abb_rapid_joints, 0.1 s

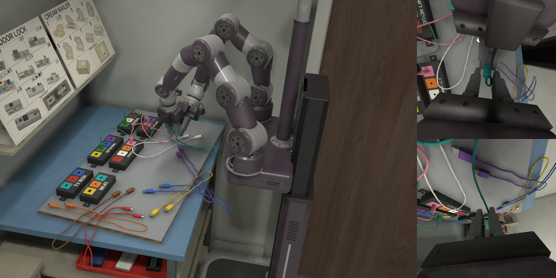R joints 7 5 40 122 90 41 -161, 363 -78 134, 25 63 -74, -94 35 -2, 15. L joints -29 28 4 110 25 38 76, 374 -50 154, -10 -25 -96, -93 38 0, 28. Torso joints 746. Base. Camera -18 1512 1074, 14 -85 -51, -98 -19 6
T_ROB_R: MoveAbsJ [6.6,5.4,39.6,121.6,89.8,40.6,-161.5], vmax, fine, tool0;
T_ROB_R: g_MoveTo 14.8;
T_ROB_L: MoveAbsJ [-28.6,28.4,4.4,109.8,25.4,38.4,76.2], vmax, fine, tool0;
T_ROB_L: g_MoveTo 27.5;
Set_torso [746.3];
Set_base [0.0,0.0,0.0];

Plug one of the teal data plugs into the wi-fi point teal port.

T_ROB_R: MoveAbsJ [6.6,5.4,39.6,121.6,89.7,40.7,-161.5], vmax, fine, tool0;
T_ROB_R: g_MoveTo 5.1;
T_ROB_L: MoveAbsJ [-28.6,28.2,4.6,110.1,25.7,38.1,75.9], vmax, fine, tool0;
Set_base [0.1,0.0,0.0];
